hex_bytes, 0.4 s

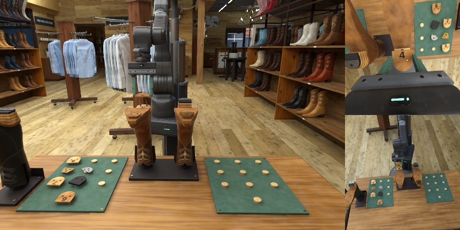R -121 174 918, 0 97 -23, -100 0 2, 55. Base. Camera 1209, 0 28 96, 100 1 0

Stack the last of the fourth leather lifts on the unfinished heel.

7DF7F78897E47FD7FA97C800800800
